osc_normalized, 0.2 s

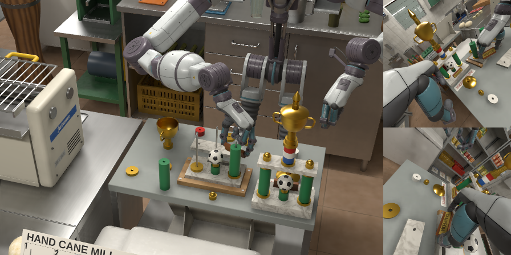R 637 -30 90, 17 -8 -98, 37 93 -1, 49, tips 22 11 153, 22 105 155, 9 55 80. L 577 269 205, 0 0 -100, -94 33 0, 29, tips 24 -24 133, 24 -92 135, 9 -54 93. Base. Camera 2157 236 1273, -78 -22 -58, -27 96 0

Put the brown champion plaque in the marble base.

[0.048, -0.079, -0.012, -0.055, -0.161, 0.151, 0.43, 0.000, 0.000, 0.000, 0.000, 0.000, 0.000, 0.000, 0.000, 0.000, 0.000, 0.000, 0.000, 0.000, 0.000, 0.000, 0.50, 0.000, 0.000, 0.000, 0.000, 0.000, 0.000, 0.000, 0.000, 0.000, 0.000, 0.000, 0.000]
